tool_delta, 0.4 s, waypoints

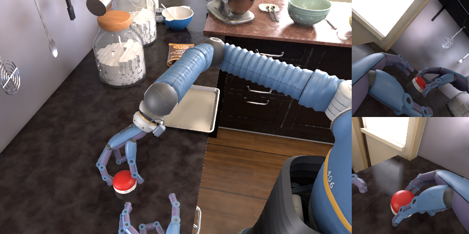R -135 610 397, 1 86 -51, -100 -1 -3, 62, tips 15 4 144, 24 81 142, 6 80 142, -9 36 58. L -60 586 311, -27 2 96, 96 1 27, 90, tips 15 11 142, 24 -94 142, 6 -94 142, -9 -32 70. Camera 745, 0 69 72, 100 0 0

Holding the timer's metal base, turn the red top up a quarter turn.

R509409483530501450485t501514502i499491499m500493499r500500500 L458539524481508498501t500500500i500499500m500499500r500500500
